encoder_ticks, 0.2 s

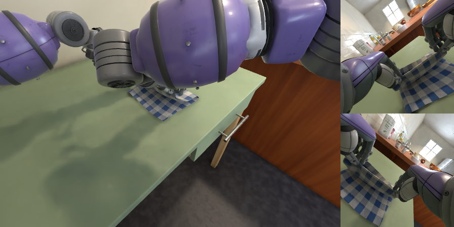R joints 141 2 -104 97 58 -106 123, 560 39 882, 25 -15 -96, 81 -50 29, 0, tips 16 44 122, 21 57 125, 4 54 124, -12 51 122. L joints 117 52 -76 90 92 -43 -9, 654 150 882, 21 -20 -96, -69 66 -29, 0, tips 16 -44 122, 22 -57 126, 4 -54 123, -13 -51 122. Torso joints 267. Base. Head 6 46. Camera 207 8 1150, 69 7 -72, 10 -100 0
3647,2065,863,3149,2713,840,3448,0,16,44,122,21,57,125,4,54,124,-12,51,122,3381,2638,1180,3077,3092,1558,1946,0,16,-44,122,22,-57,126,4,-54,123,-13,-51,122,267,0,0,2048,2113,2570

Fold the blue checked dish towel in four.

3646,2040,842,3155,2707,827,3480,0,18,60,115,20,44,120,4,50,122,-12,51,122,3352,2671,1187,3110,3095,1602,1936,0,18,-60,116,20,-43,120,4,-51,122,-13,-51,122,266,0,0,2048,2111,2569
